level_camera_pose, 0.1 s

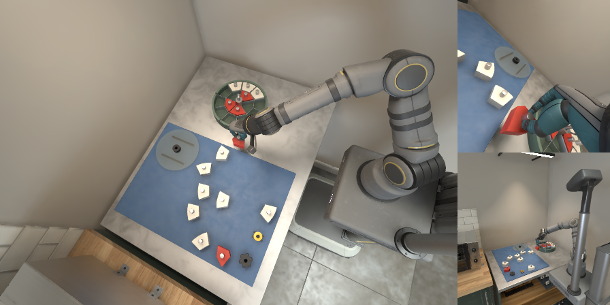R -42 737 346, 0 100 -1, -84 1 55, 5, tips 12 26 104, 13 49 106, 6 38 55. Base. Camera 855, -10 93 36, 99 10 0
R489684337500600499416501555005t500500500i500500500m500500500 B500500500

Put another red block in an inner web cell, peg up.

R492684348500600499430501571000t500506499i501494498m500499500
